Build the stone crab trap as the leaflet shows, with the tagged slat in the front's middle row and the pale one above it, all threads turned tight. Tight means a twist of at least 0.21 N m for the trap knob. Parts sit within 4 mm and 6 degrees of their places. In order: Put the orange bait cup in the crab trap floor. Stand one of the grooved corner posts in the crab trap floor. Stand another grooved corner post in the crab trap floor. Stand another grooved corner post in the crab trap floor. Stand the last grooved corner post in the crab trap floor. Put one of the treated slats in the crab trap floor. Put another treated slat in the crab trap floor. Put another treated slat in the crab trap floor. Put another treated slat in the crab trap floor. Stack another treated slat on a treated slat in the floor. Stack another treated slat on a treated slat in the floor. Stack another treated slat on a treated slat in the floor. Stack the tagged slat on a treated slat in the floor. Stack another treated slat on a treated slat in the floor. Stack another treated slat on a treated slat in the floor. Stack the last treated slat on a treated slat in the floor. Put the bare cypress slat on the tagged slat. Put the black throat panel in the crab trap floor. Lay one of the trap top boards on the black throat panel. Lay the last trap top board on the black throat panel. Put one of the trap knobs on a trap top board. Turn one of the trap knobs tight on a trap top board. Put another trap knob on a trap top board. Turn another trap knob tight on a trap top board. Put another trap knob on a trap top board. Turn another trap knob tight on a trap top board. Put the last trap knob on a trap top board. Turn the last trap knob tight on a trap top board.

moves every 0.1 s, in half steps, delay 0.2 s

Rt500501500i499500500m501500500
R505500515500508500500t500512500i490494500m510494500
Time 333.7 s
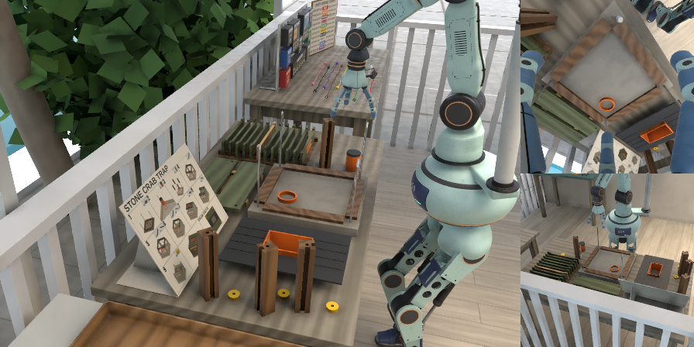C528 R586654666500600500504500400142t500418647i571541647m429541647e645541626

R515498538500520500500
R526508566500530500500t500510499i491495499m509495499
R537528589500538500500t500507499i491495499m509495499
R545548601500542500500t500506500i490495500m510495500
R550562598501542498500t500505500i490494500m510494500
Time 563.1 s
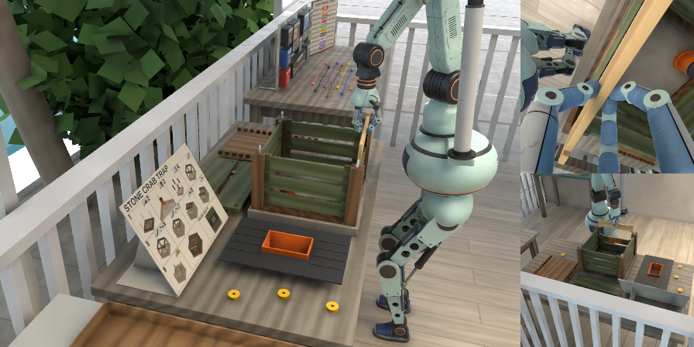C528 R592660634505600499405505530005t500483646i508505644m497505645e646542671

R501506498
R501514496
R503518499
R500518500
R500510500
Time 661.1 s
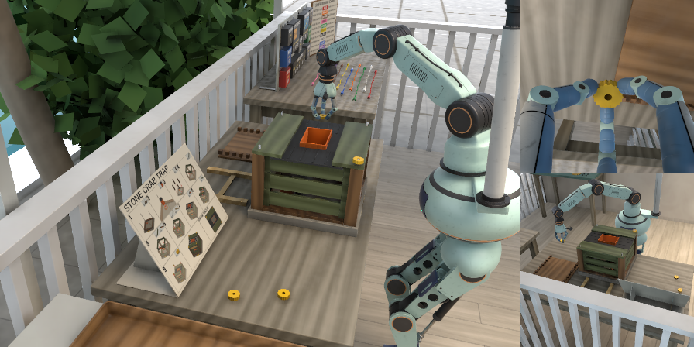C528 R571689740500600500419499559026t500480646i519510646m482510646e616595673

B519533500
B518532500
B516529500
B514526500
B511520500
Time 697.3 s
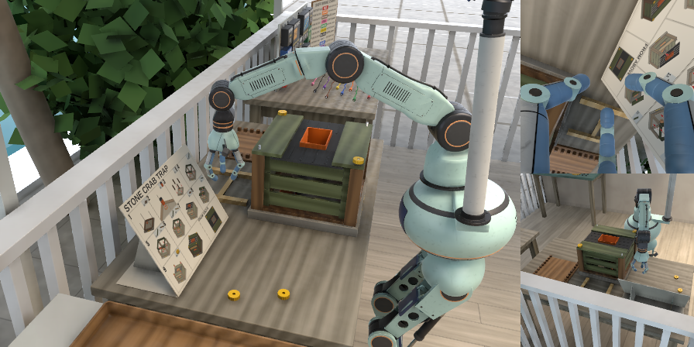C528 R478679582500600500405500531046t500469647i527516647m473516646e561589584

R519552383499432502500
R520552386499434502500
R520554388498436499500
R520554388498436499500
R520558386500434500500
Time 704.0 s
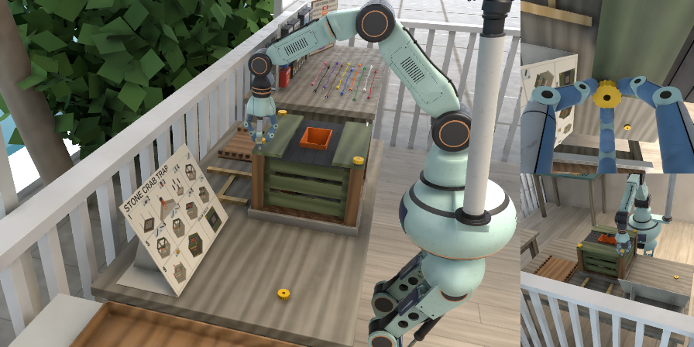C528 R505663617500600500582500443026t500480647i518511646m481511646e582564597

R499500497500498500500
R498502499500490500500
R499504502500482500500
R499506502500486500500
R500508500
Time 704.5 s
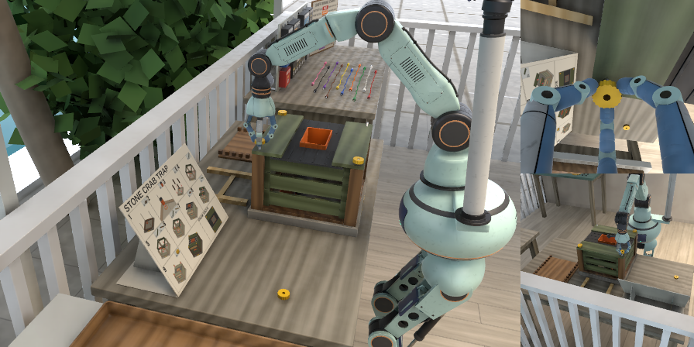C528 R505663617499600499584500446026t500480647i518510646m481511646e582564597

R500508500
R500508500
R500510500
R500510500
hold
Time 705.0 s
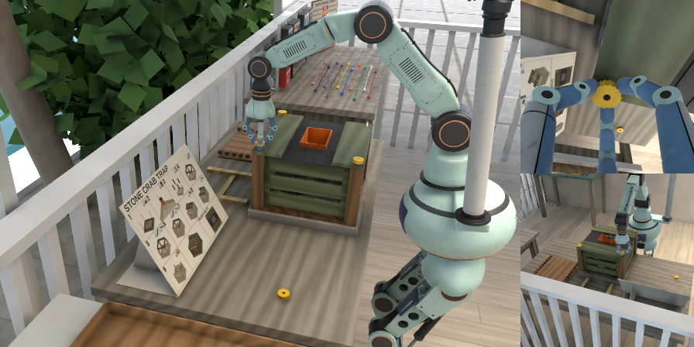C528 R505665617500600499587500452026t500480647i519510646m481511646e581565597

hold
R500500500500548500500
R500500500501598498500
R500500500501616498500
R500500500503618499500
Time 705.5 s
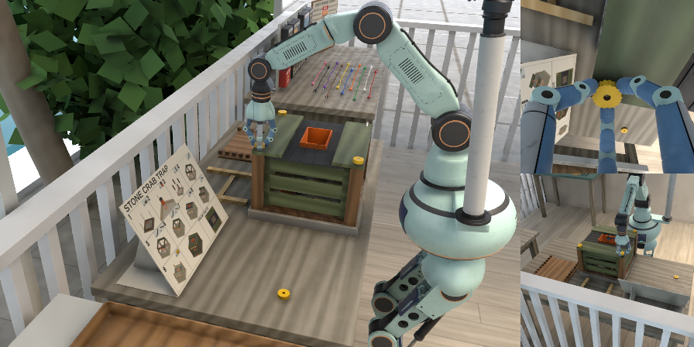C528 R505666617499600500580500440026t500480647i519510646m481511646e581565597

R500500500502618501500
R500500500500616500500t500515493m515487491
R499500502500620500500
R499500502500620500500
R500500500500618500500
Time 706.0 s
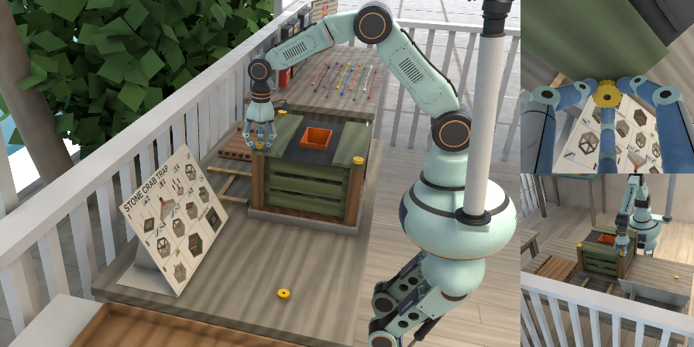C528 R505666617500600500482500402026t500480647i519510646m482511646e581565597

R499500502500616500500
R499500502500616500500
R499500502500618500500
R499500502500620500500
R500500500500618500500
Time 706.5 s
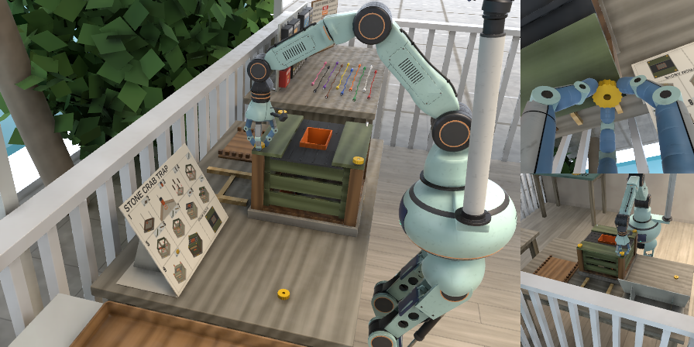C528 R505666617500600500404500473026t500480647i519510646m482511646e580565597

R500500500502616501500i483490491m513487492
R502500501502618501500
R502500501500618500500
R501500503500618500500
R500500500500618500500
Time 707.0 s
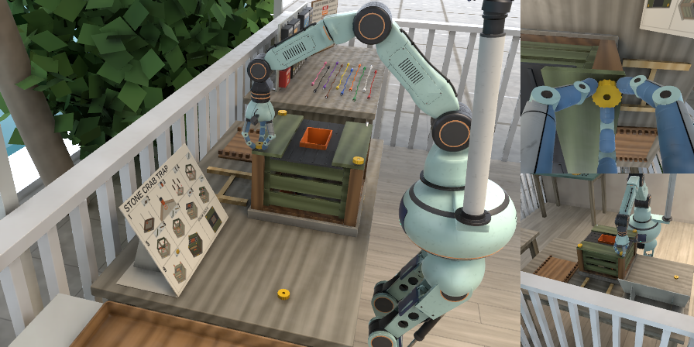C528 R505666617500600500433500575026t500479647i519510646m481511646e580565597

R500500500502620501500
R502498501502618501500
R502498501500614500500
R500500500500616500500
R500500500500618500500
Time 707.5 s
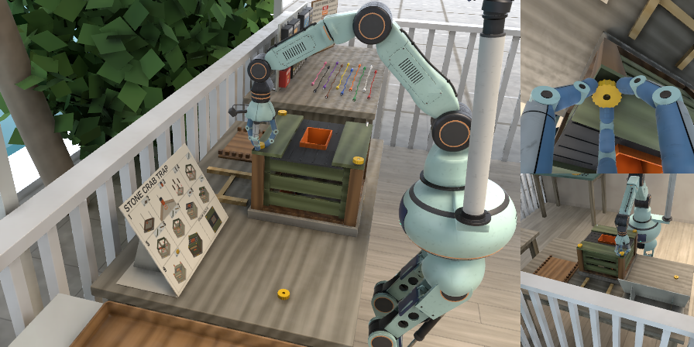C528 R505666617500600500539500592026t500479647i519510646m481510646e581565597

R500498500500616500500
R500498500501610498500t500512495i487492493m511491494
R500498500501564498500t500504498i496497498m504497498
R501498498500506500500t500499500i501500500m499500500
R501498498500448500500t500497500i503501500m497501500
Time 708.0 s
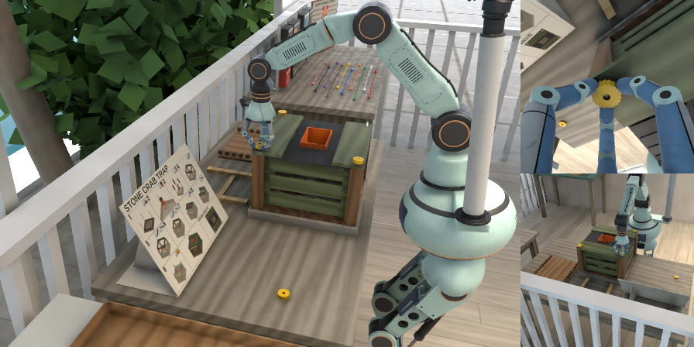C528 R505666617500600500600500509026t500479647i518510646m481510646e580565597

R500498500500406500500t500495500i504502500m496502500
R500500500500386500500t500492500i506504500m494504500
R500500500500384500500m496503500
R500500500500382500500t500497500i503502500
R500500500498382499500
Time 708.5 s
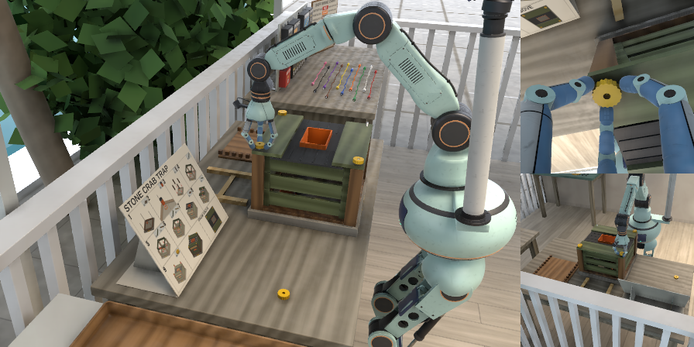C528 R505666617500600500582500557037t500473647i523513647m477513646e580565597

R500500500498382499500
R500500500500384500500
R500500500500384500500
R500500500498386499500
R500500500498384499500
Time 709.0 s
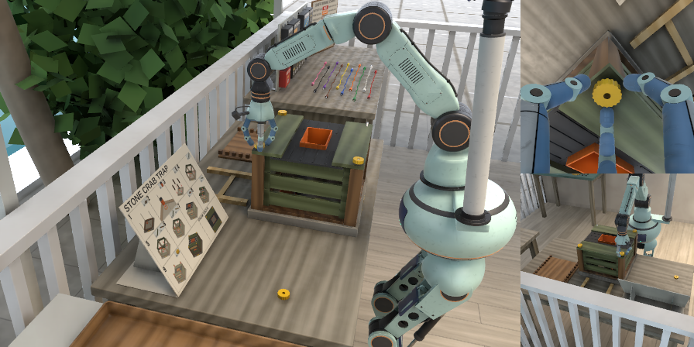C528 R505666617500600500485500599043t500470647i526515647m474514646e581565597

R500500500500382500500
R500500500500386500500
R500500500498386499500
R500500500498384499500
R500500500500382500500
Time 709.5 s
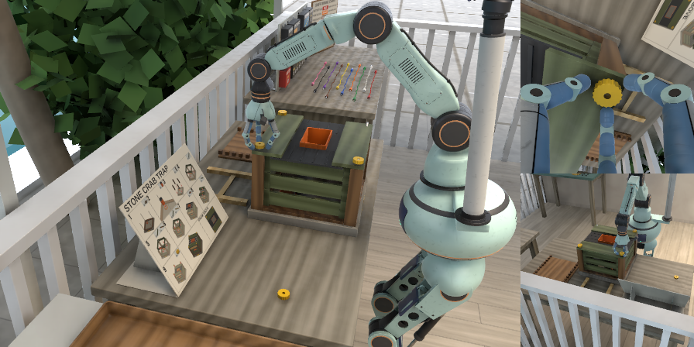C528 R505666617500600500405500531043t500470647i526515647m474514646e581565597

R500500500500384500500
R500500500500384500500
R500500500500384500500
R500500500500384500500
R500500500498384499500
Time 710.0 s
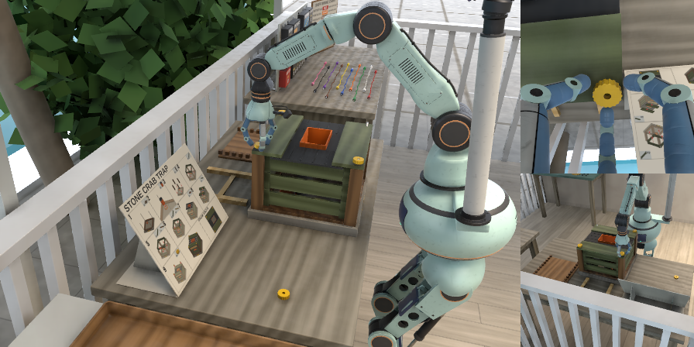C528 R505666617500600500430500429043t500470647i526515647m474514646e581565597

R500500500498386499500
R500500500500384500500
R500500500500382500500t500507500i494497500m505498501
R500500500500382500500t500513500i489494500m510495501
R500500500500390500500t500513500i489494500m510494500
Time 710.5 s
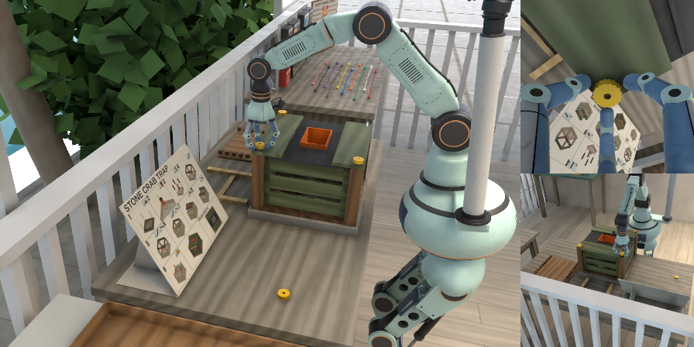C528 R505666617500600500531500405043t500470647i526515647m474514646e581565597

R500500500500434500500t500509499i492495499m509495499
Rt500505497i494495496m507496496
Rt500510494i487491492m514493492
Rt500514492i483489489m518490489
R500500500500508500500
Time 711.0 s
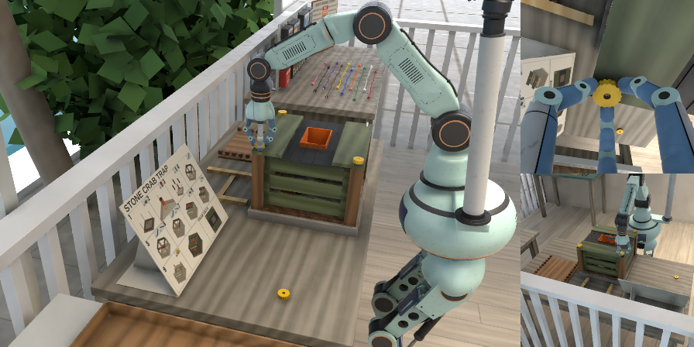C528 R505666617500600500588500452028t500479648i519512648m481511648e580565597

R500498500499548502500m516491491
R500498500499594502500t500510495i490492494m511493494
R500498500500614500500i488492494
R500498500500616500500t500512495i486492493m512490493
R500498500502616501500t500513494i484491491m514489492
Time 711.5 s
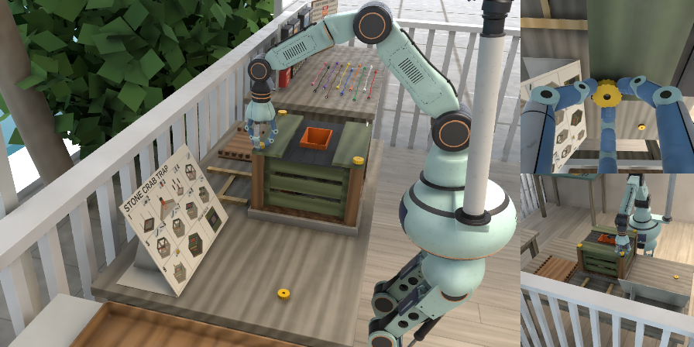C528 R505666617499600500564500423026t500479646i519510646m482512646e581565597

R500498500502616501500t500514494i483490491
R500498500500616500500
R500498500500618500500m514489491
R500498500500618500500
R500498500500616500500
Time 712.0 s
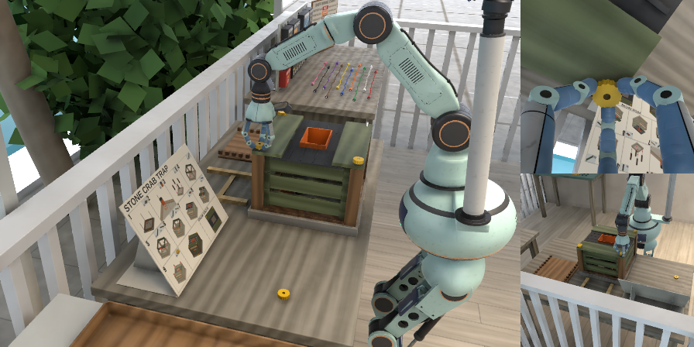C528 R505666617500600500460500408026t500479646i519510646m482511646e581565597

R500498500500618500500
R500498500500616500500
R502498501500618500500
R502498501500618500500m513488492
R500498500500616500500
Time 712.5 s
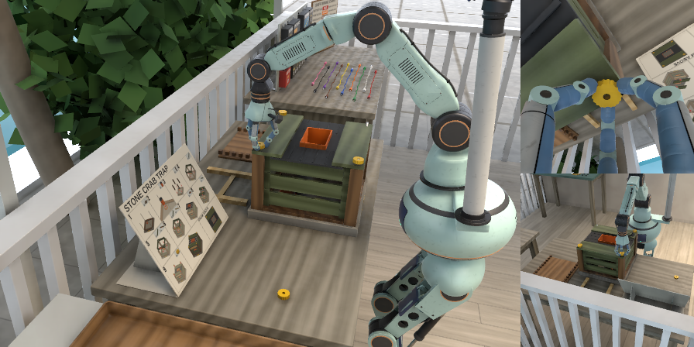C528 R505666617500600500400500495026t500479646i519510646m482511646e580565597

R500498500502618501500
R502498501503618499500
R501498498500616500500
R500498500500618500500
R502498501500616500500
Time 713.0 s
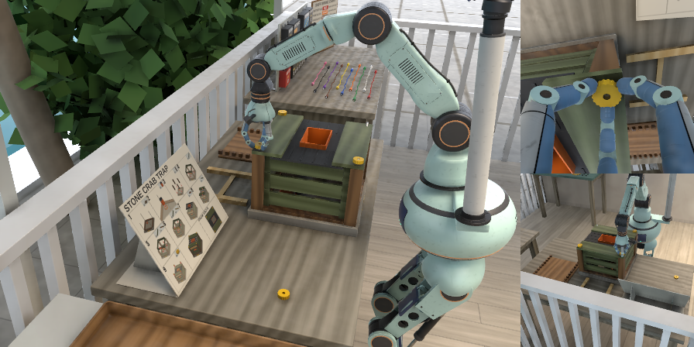C528 R505667617501600500451500587026t500479646i519510646m482511646e580566597

R501498498502616501500
R501498498502618501500
R501498498500616500500
R500498500500616500500
R500498500500618500500
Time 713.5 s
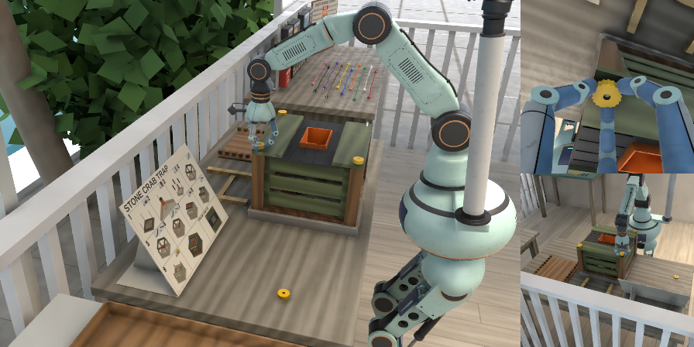C528 R505667617500600500557500582026t500479646i518510646m482511646e580565597

R501498498500610500500t500511495i488492494m510491494
R499498497500562500500t500504498i496497498m504497498
R498498499500508500500t500499500i501501500m499501500
R498498499500448500500t500497500i502502500m497501500
R498498499500404500500t500495500i504502500m496502500
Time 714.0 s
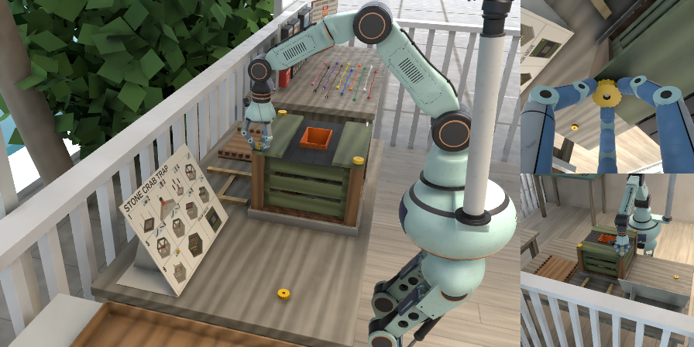C528 R505667617499600499600501502027t500479646i519510646m482511646e581565597

R500500500500388500500t500493500i506502500m494503500
R502502501500384500500i505502500
R500500500500384500500m497501500
R500500500500384500500i501501500
R500500500498386499500
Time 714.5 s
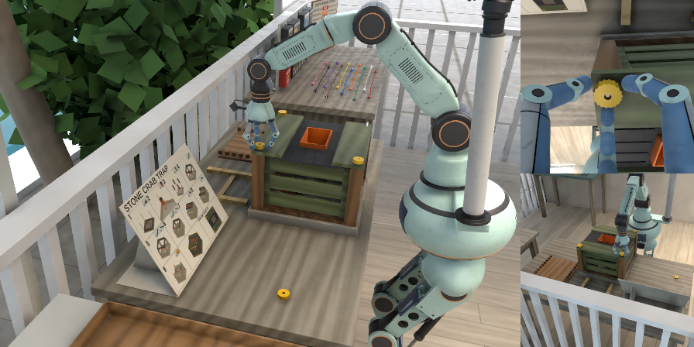C528 R505666617500600500567500574041t500471646i525514647m476514646e580565597

R500500500498384499500
R500500500500384500500
R500500500500384500500
R500500500500384500500
R500500500500384500500
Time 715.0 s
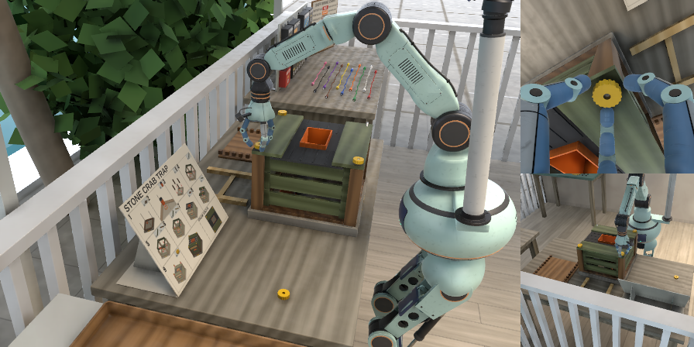C528 R505666617500600500463500593043t500470646i526515647m475514646e580565597

R500500500500386500500
R500500500500382500500
R500500500500384500500
R500500500499384497500
R500500500501384498500
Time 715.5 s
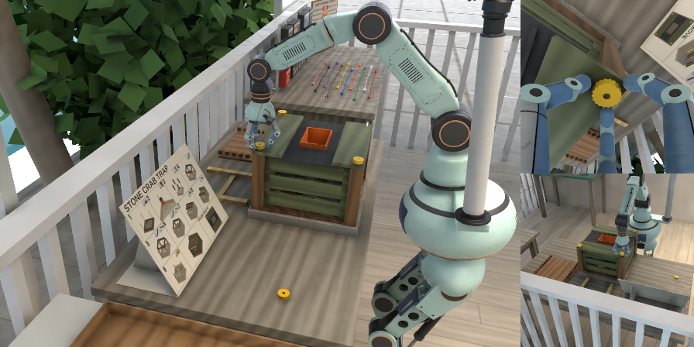C528 R505666617500600500400500509043t500470646i526515647m475514646e580565597

R500500500500384500500
R501500498498384499500
R500500500498382499500
R500500500500384500500
R500500500500386500500
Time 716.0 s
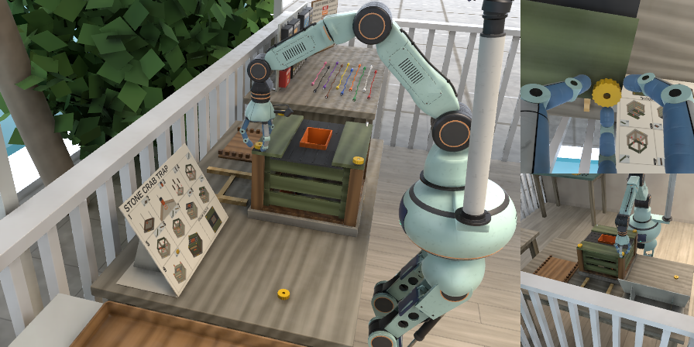C528 R505666616500600500448500415043t500470646i526515647m475514646e580565597

R500500500500384500500
R500500500500384500500t500506500i495497500m505497500
R500500500500384500500t500512500i490494500m510494500
R500500500498392499500t500512500i490494500m510494500
R500500500498432499500t500511500i489494500m510494500
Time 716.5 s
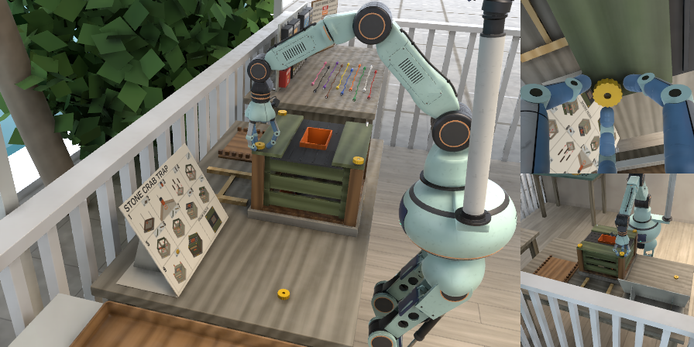C528 R505666617500600500553500415041t500472646i525514647m475514646e580565597

R500500500499476502500t500504497i494496496m505498497
Rt500509494i488491492m512494492
Rt500513492i483487488m518490488
R500500500500510500500t500511494i487490492m514493492
R500498500501550498500t500509496i490492494m510495495
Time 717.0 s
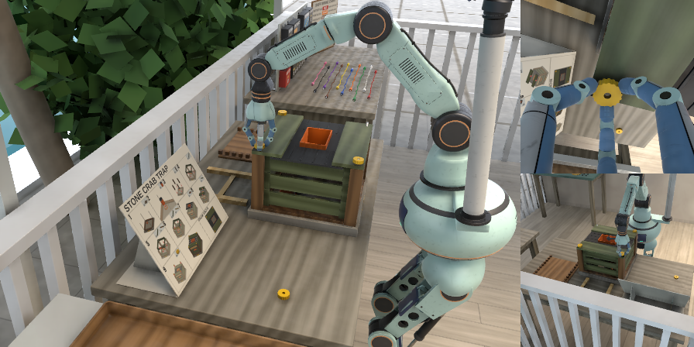C528 R505666617499600500588501453027t500479647i519512647m481510647e581565597

R498498499501594498500m510494495
R500498500501614498500i488492494m510493495
R500498500500618500500t500511496i485491493m511491494
R500498500500618500500t500512495i484491492m513490493
R502498501500618500500t500513494i483490491m514490492
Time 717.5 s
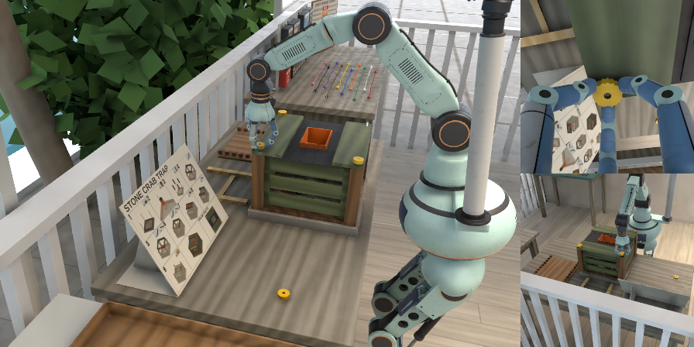C528 R505667616500600500547500412027t500479646i520511646m483511646e580566597

R502500501500616500500
R500498500500618500500m514490492
R500498500500620500500
R501498498500616500500
R501498498500618500500
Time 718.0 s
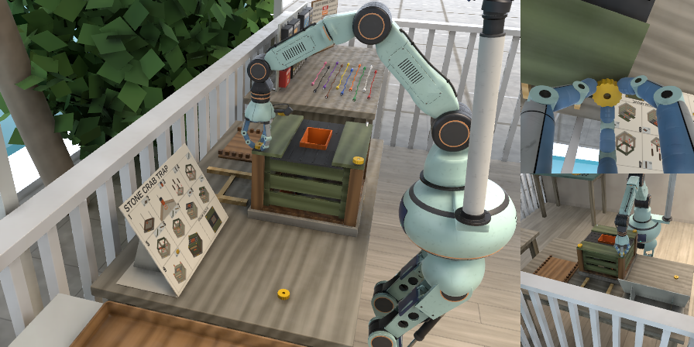C528 R505667617500600499441499420026t500479646i519510646m483511646e580565597

R501498498500616500500
R501498498500618500500
R501498498500616500500
R501498498500618500500
R501498498500618500500
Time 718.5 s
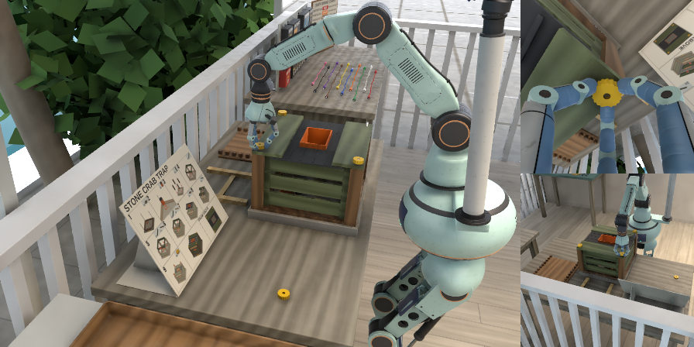C528 R505667617500600500402500518026t500479646i519511646m482510646e580565597

R499498497500618500500
R499498497500618500500
R499498497502618501500m514489492
R499498497502618501500
R499498497500616500500
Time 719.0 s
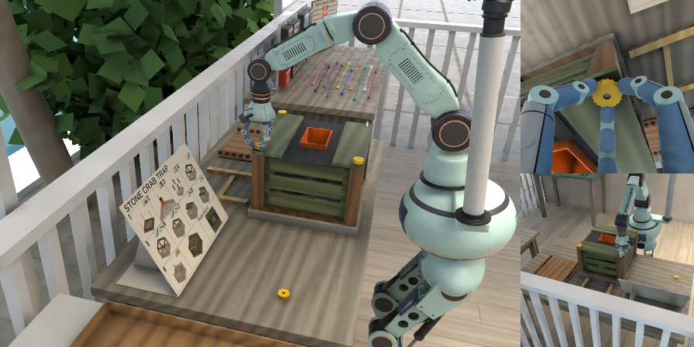C528 R505667617500600500473500596026t500479646i519511646m482510646e580565597

R498498499500616500500
R498498499502618501500
R498498499502618501500
R498498499500616500500
R498498499500610500500t500510496i488491494m510491494
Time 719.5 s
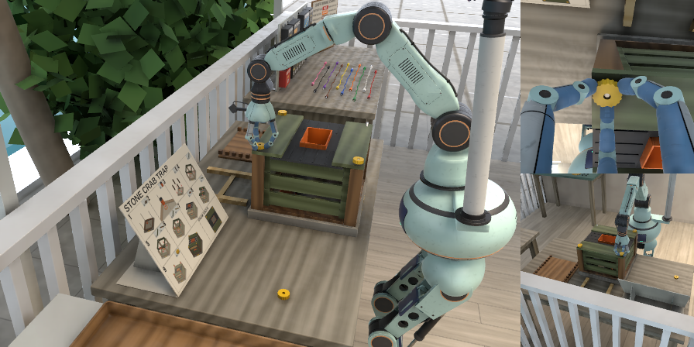C528 R505667617500600500575500566026t500479646i519511646m482510646e580565597

R498498499502562501500t500503498i496497498m504497498
R498498499502506501500t500499500i501501500m499501500
R499500502500448500500t500497500i502502500m497501500
R499500502498406499500t500495500i504502500m496502500
R500500500498388499500t500493500i506502500m494504500
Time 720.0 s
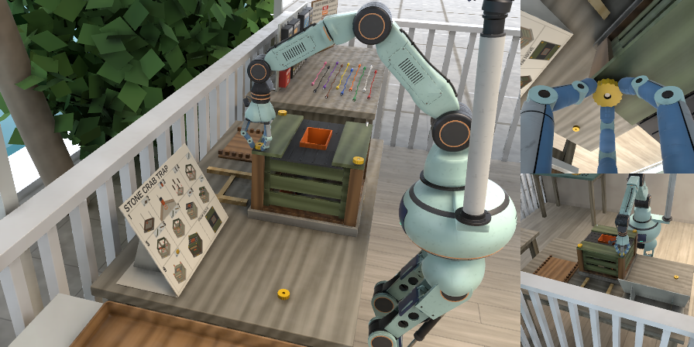C528 R505667616500600501600500504029t500478646i520512646m481511646e580565597

R500500500500384500500i505502500
R500500500500382500500m497502500
R500500500500384500500i501500500
R500500500500384500500
R500500500498382499500
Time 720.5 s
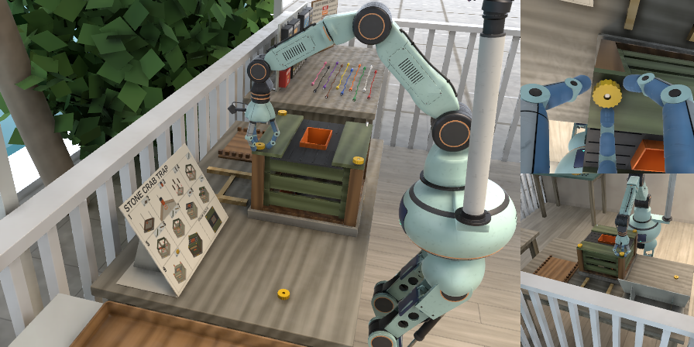C528 R505667617500600501550500587043t500471646i526515646m475515646e580565597

R500500500498382499500
R500500500500384500500
R500500500500384500500
R500500500498384499500
R500500500498384499500
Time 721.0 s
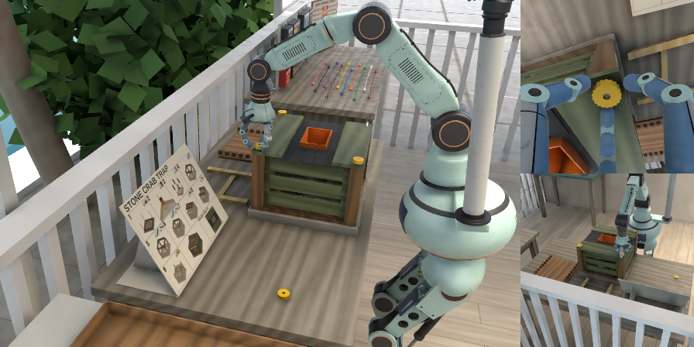C528 R505667617500600500444499583043t500470646i526515646m475515646e580565597

R500500500500384500500
R500500500500386500500
R500500500498384499500
R500500500498384499500
R500500500500384500500
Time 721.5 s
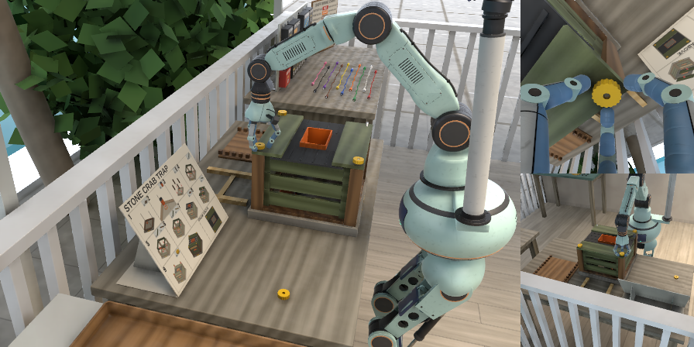C528 R505667617500600500401500488043t500470646i526515646m475515646e580565597

R500500500500384500500
R500500500500384500500
R500500500500386500500
R500500500500382500500
R500500500500384500500
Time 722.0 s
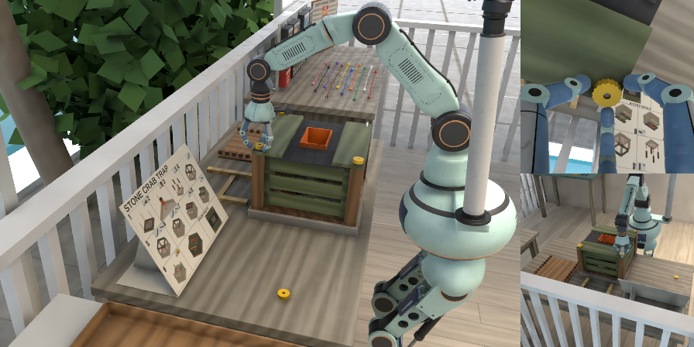C528 R505667617500600500466500406043t500470646i526515646m475515646e580566597

R500500500500382500500t500505500i495497500m504497500
R500500500498384499500t500511500i490494500m509494500
R500500500498394499500i490494500m510494500
R500500500500432500500t500511500i489494500m510495500
Rt500501499i496497498m503499499
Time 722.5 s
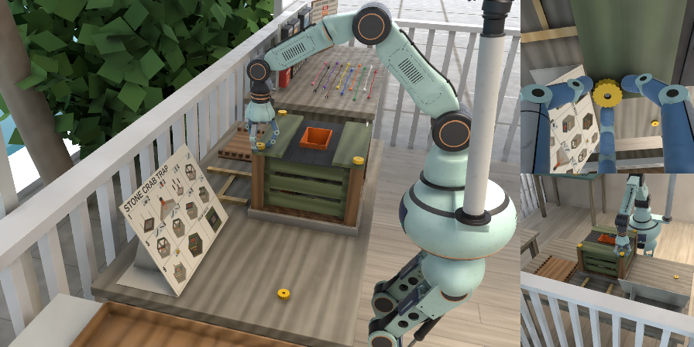C528 R505667617501600500569499427034t500475646i522512647m478512646e580566597

R500502500500496500500t500506496i490493493m510495494
Rt500512493i484489489m516491490
Rt500509496i488491493m511495494
R498498499499510502500i489492494
R498498499501550503500
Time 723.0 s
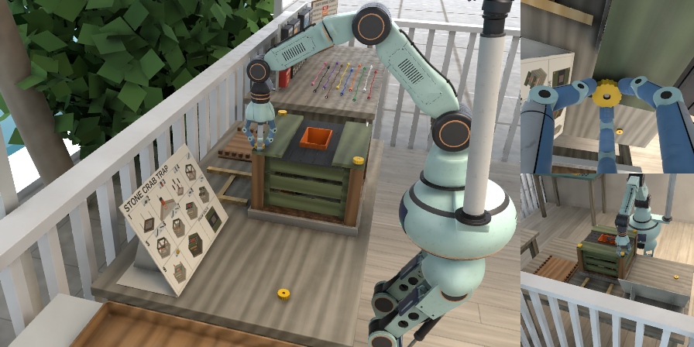C528 R505667617501600500588499452027t500479646i518511646m481510646e580566597

R500498500501594503500i488491493m511493494
R500498500500612500500t500510495i485491492m512491493
R499498502500616500500t500512495i483490492m513490493
R499498502502618501500i483490491m514490492
R500498500502618501500t500512495
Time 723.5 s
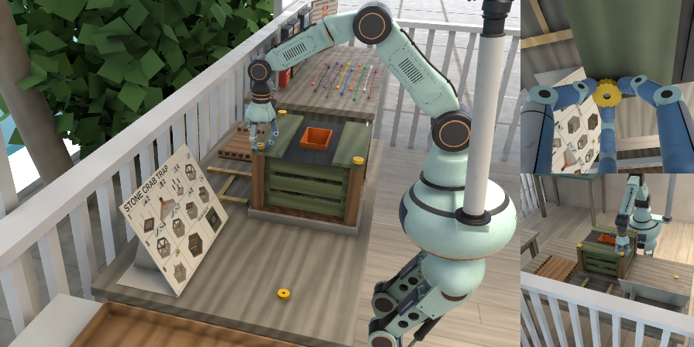C528 R505667616500600500546500411027t500479646i519510646m483511646e580565597

R500498500500618500500
R500498500500618500500
R500498500500616500500
R500498500500618500500m513489492
R500498500500616500500
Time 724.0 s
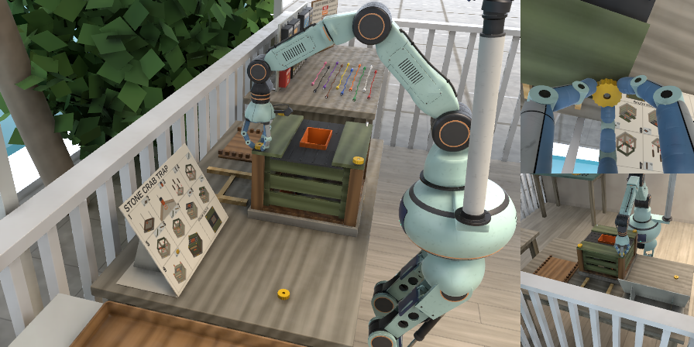C528 R505667617500600501441501419026t500479646i519510646m483511646e580566597

R500498500500616500500
R502498501500616500500
R502498501502618501500
R501498498502616501500
R501498498500616500500
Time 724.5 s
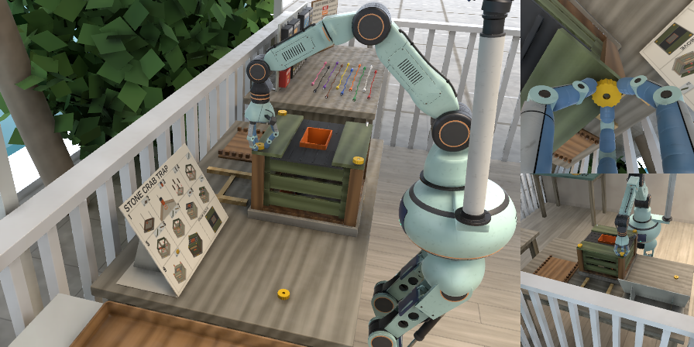C528 R505667617501600500402501518026t500479646i519510646m482510646e580566597

R500498500500618500500
R500498500500616500500
R501498498500618500500
R501498498502616501500
R501498498502616501500
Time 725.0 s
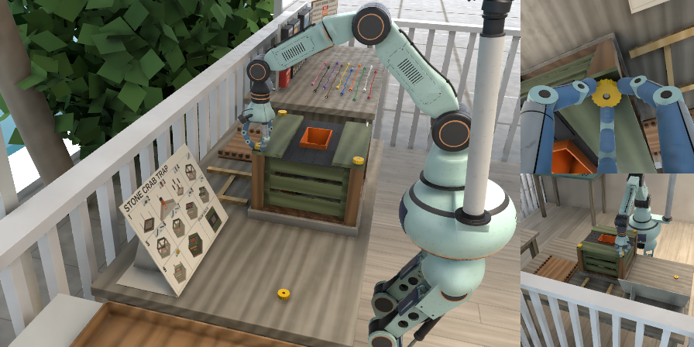C528 R505667617500600499473501596026t500479646i519510646m482510646e580566598

R499496497500618500500t500513494m513489492
R498496499500616500500
R498498499500618500500
R498496499502618501500
R498496499502610501500t500509496i488492494m510491494
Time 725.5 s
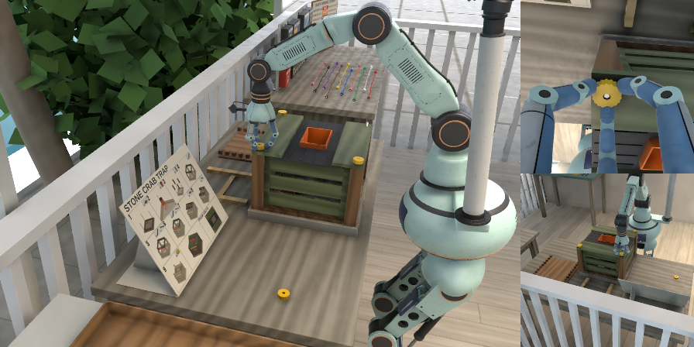C528 R505667617500600499574501567026t500479646i518511646m482510646e580566598

R498496499500564500500t500503498i496497498m504497498
R497494501500508500500t500499500i501500500m499501500
R497496501500448500500t500497500i502501500m497501500
R498496499500404500500t500495500i504502500m496502500
R500500500500386500500t500493501i506503500m495503500
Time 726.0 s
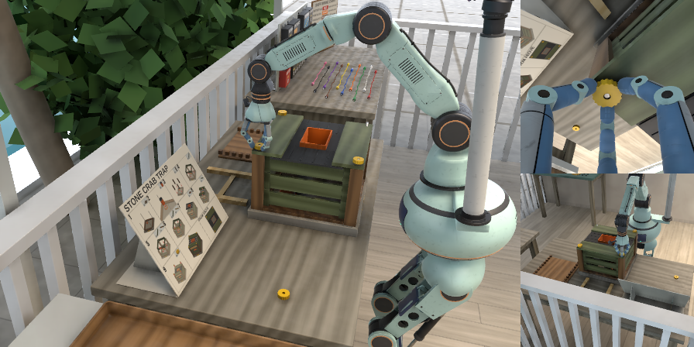C528 R505667617500600500600500504029t500478646i519512646m481511646e580565597

R500500500498386499500t500495501i505503500
R500500500498384499500
R500502500500384500500
R500502500500384500500
R500500500498384499500
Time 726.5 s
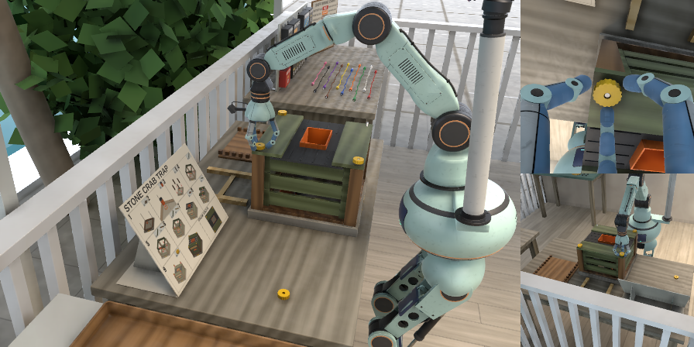C528 R505666617500600499549501587042t500471647i525515646m475514646e580566597

R500498500498384499500
R500500500500386500500
R500500500500384500500
R500500500498382499500
R500500500498382499500
